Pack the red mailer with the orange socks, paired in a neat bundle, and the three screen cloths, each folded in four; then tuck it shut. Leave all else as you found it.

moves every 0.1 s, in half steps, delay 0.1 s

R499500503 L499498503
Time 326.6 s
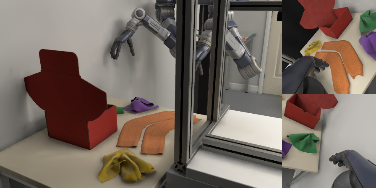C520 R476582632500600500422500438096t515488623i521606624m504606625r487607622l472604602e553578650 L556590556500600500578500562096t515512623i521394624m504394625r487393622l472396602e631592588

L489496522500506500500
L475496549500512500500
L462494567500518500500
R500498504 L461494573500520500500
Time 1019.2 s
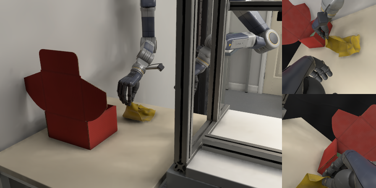C520 R485613535484595473453468418000t516540626i522552626m504549626r487547622l472549609e509572650 L547604538500600500598500520039t515480624i521426625m504426625r487425622l472424609e642558577

R492514486491500505500
R492514486491500505500
R492516486491500505500
R493514488493500504500
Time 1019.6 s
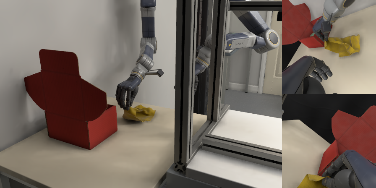C520 R483617531480592467454462420000t516540626i522552626m504549626r487547622l472549609e509572648 L547604538500600500598500520039t515480624i521426625m504426625r487425622l472424609e642558577

R496508493
R497502499498500501500
hold
hold
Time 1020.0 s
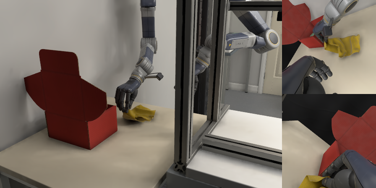C520 R482618529479591465455459421000t516540626i522552626m504549626r487547622l472549609e510572646 L547604538500600500598500520039t515480624i521426625m504426625r487425622l472424609e642558577

hold
R501498502
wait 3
R498510497
R493520492
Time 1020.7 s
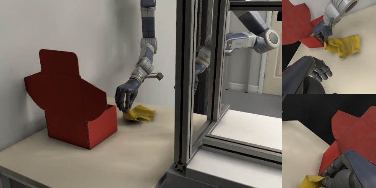C520 R482618530479591465455459421000t516540626i522552626m504549626r487547622l472549609e510572647 L547604538500600500598500520039t515480624i521426625m504426625r487425622l472424609e642558577

R492524491
R495524491
R496522493503500498500
R494518494506500494500
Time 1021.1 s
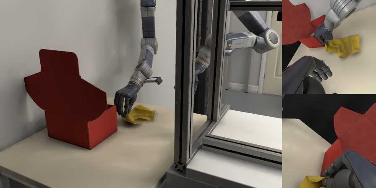C520 R481623527479591465455459421000t516540626i522552626m504549626r487547622l472549609e510572643 L547604538500600500598500520039t515480624i521426625m504426625r487425622l472424609e642558577

R495516496506500494500
R495516496507500496500
R496510497t500512496i499494498m500498499r500502500l500502500
R499502498t499506498i499498499m500502499r500504500l500504500
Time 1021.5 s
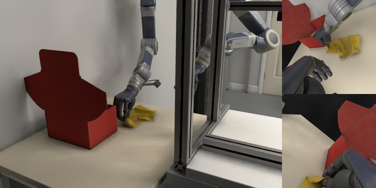C520 R480628526482594470453465419000t516540626i522552626m504549626r487547622l472549609e510572639 L547604538500600500598500520039t515480624i521426625m504426625r487425622l472424609e642558577

R500500500t499497498i499506499m500509499r500510500l500508500
Rt499500499i499501499m500504500r500505500l500505500
R497498499t499493499i499507498m500510500r500509500l500507500
Rt500495500i500504500m500504500r500505500l500506500
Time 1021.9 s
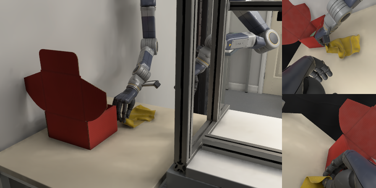C520 R480628525482594470453465419001t515539624i521555625m504555625r487555622l472556609e510572638 L547604538500600500598500520039t515480624i521426625m504426625r487425622l472424609e642558577

R499498498t500493500i500507500m500507500r500507500l500508500
L501500502
R500488500502500499500 L508498502
R502478503r500502500l500502500 L514496501
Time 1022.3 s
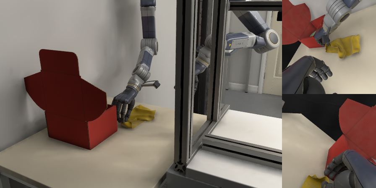C520 R480628525482594470453465419015t515532624i521562625m504562625r487562622l472564609e510572638 L547604538500600500598500520039t515480624i521426625m504426625r487425622l472424609e642558577

R504472503502500499500 L517494502
R505474504503500498500t500499500i500501500 L517494502
R502474503 L516496500
R503476505503500498500t500498500i500501500m500501500r500501500l500501500 L516496500
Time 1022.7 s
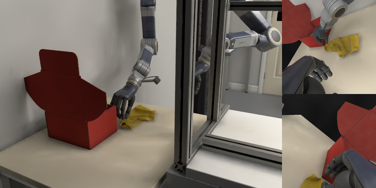C520 R480623525483595472453467418017t515531624i521563625m504563625r487564622l472566609e510572638 L551603538500600500598500520039t515480624i521426625m504426625r487425622l472424609e645556577

R510480510505500497500t500499500 L514496501
R520484514507500496500t500499500i500501500m500502500r500501500l500501500 L513496502
R523486517507500496500t500499500 L513496502
R523486517509500495500i500502500m500502500r500501500l500501500 L513496502
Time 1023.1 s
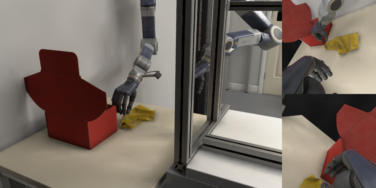C520 R482619527485596476452472417019t515530624i521564625m504564625r487565622l472567609e510572639 L554602538500600500598500520039t515480624i521426625m504426625r487425622l472424609e647554578

R521488518509500495500t500499500 L513496502e512488498
R521488518508500493500t500498500r500502500l500502500 L514496501
R521488518506500494500i500501500m500501500 L513496502
R522488519507500496500i500501500 L513498502
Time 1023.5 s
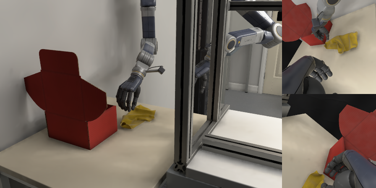C520 R488616530489598481451478416022t515528624i521566625m504566625r487566622l472568609e510572641 L557602538500600500598500520039t515480624i521426625m504426625r487425622l472424609e650551578

R522494522507500496500
R523498524507498496500t500499500i500501500m500501500r500501500l500501500 L501498502
R524502526507500496500
R524502526507500496500t500498500i500501500m500501500r500501500l500502500
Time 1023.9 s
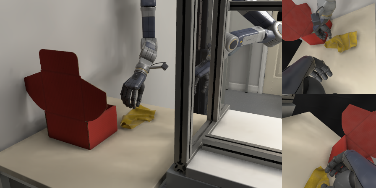C520 R493615535492599486451484414025t515527624i521567625m504567626r487567622l472569609e510572643 L558601537500600500598500520039t515480624i521426625m504426625r487425622l472424609e651550579

R524502526507500496500t500499500i500501500m500501500
R525502525507500496500t500499500i500501500m500501500r500501500
R526502526507500496500i500501500
R524502526507500496500t500499500i500501500m500501500r500502500l501501500
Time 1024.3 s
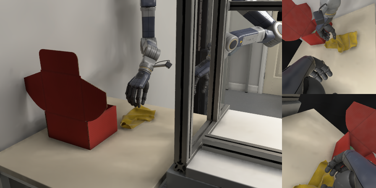C520 R498616540495600492450490414027t515526624i521568625m504568626r487568622l472571609e509572646 L558601537500600500598500520039t515480624i521426625m504426625r487425622l472424609e651550579

R524502526507500496500i500501500
R523502524505500497500l500501500
R513500515
hold
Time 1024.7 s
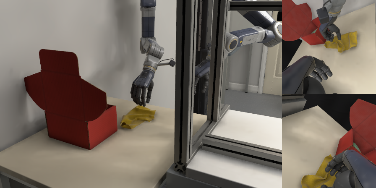C520 R504616545497600496450495413029t515525624i521569625m504569626r487570622l473572609e508572649 L558601537500600500598500520039t515480624i521426625m504426625r487425622l472424609e651550579

hold
hold
R499500503
Rt500499500i500501500m500501500l500501500
R501508506498496501500
